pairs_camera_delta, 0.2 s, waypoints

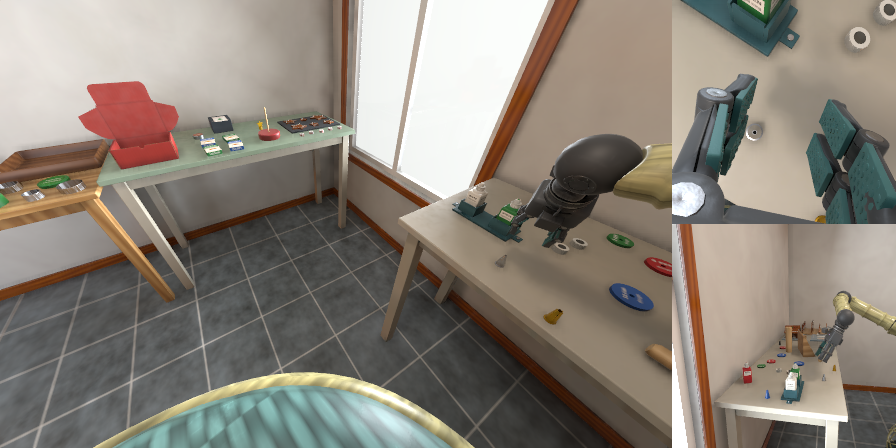R 463 12 529, 35 43 83, 74 42 -53, 53. Base. Camera 1329, 0 -77 -64

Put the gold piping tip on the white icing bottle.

position x=+0 y=+47 z=-34 rotation rx=-1.0 ry=-4.0 rz=-1.4 | base forward=+0 left=+0 turn_left=+0.0
